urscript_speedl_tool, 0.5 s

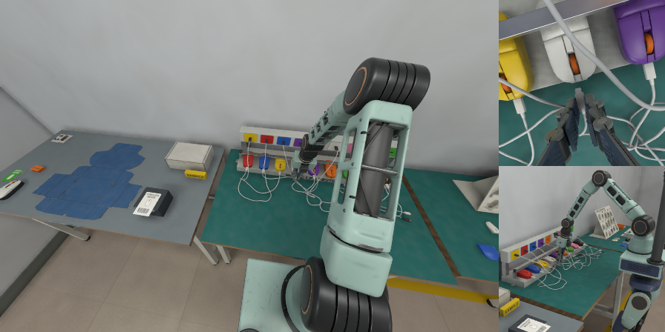R 249 701 531, 2 99 17, 99 1 -16, 11. Base. Camera 770, 0 76 65, 100 0 0

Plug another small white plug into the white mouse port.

speedl(in_tool([0.019, 0.011, 0.005, 0.00, 0.00, 0.00]), a=5)
rq_move(244)
set_base([0.000, 0.000, 0.000])
